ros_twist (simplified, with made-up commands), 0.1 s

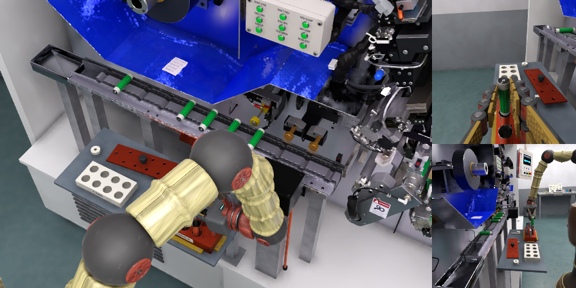R 456 254 155, -27 92 -29, 96 28 -1, 19. Base. Camera -29 -457 1428, 42 47 -78, 73 -68 -2

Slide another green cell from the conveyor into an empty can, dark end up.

twist: {linear: {x: 0.002, y: 0.003, z: -0.024}, angular: {x: 0.00, y: 0.00, z: 0.00}}
gripper: {position: 0.000}
cmd_vel: {linear: {x: 0.000, y: 0.000}, angular: {z: 0.00}}
